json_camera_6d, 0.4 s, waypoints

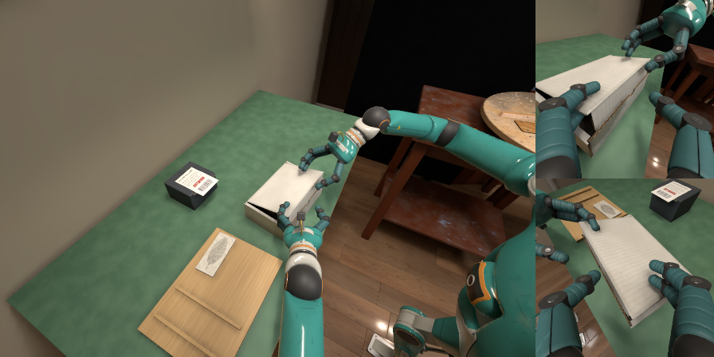R 133 -10 724, -72 66 23, -43 -67 60, 67, tips 0 -43 145, 12 41 147, -12 42 147. L 95 85 659, 12 -50 86, 99 0 -13, 68, tips 0 43 145, 12 -41 147, -12 -44 147. Base. Camera 641, 2 -69 -73
{"right": {"position": [0.133, -0.010, 0.724], "rotation": [-0.550, -0.337, -0.764, -0.425, -0.675, 0.603], "gripper": 0.067, "thumb": [0.000, -0.043, 0.145], "index": [0.012, 0.041, 0.147], "middle": [-0.012, 0.042, 0.147]}, "left": {"position": [0.095, 0.085, 0.659], "rotation": [-0.064, -0.866, -0.496, 0.991, 0.003, -0.132], "gripper": 0.068, "thumb": [0.000, 0.043, 0.145], "index": [0.012, -0.041, 0.147], "middle": [-0.012, -0.044, 0.147]}, "base": [0.000, 0.000, 0.000]}

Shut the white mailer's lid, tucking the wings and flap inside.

{"right": {"position": [0.133, -0.010, 0.724], "rotation": [-0.550, -0.337, -0.764, -0.425, -0.674, 0.603], "gripper": 0.067, "thumb": [0.000, -0.043, 0.145], "index": [0.012, 0.041, 0.147], "middle": [-0.012, 0.042, 0.147]}, "left": {"position": [0.102, 0.072, 0.668], "rotation": [-0.113, -0.836, -0.537, 0.988, -0.034, -0.154], "gripper": 0.067, "thumb": [0.000, 0.043, 0.145], "index": [0.012, -0.041, 0.147], "middle": [-0.012, -0.040, 0.147]}, "base": [0.000, 0.000, 0.000]}
